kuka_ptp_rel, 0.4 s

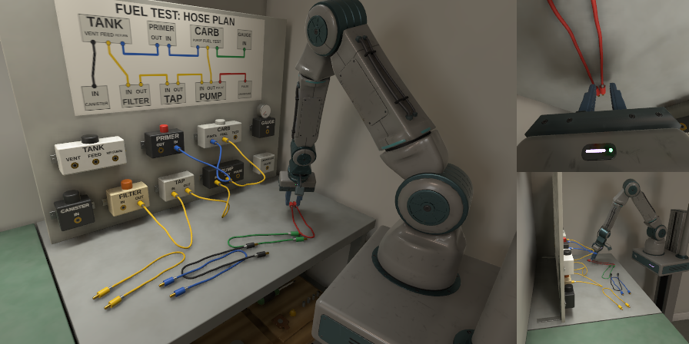R joints -1 35 -24 129 -55 -2 88, 473 -192 40, 25 -29 -93, 76 65 0, 25. Torso joints 599. Camera 2 610 509, 57 -73 -37, -78 -63 4

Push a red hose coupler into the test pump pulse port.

PTP_REL {A1 -0.63, A2 1.53, A3 -0.62, A4 -0.73, A5 1.11, A6 -0.56, A7 0.52}
GRIP(16.1)
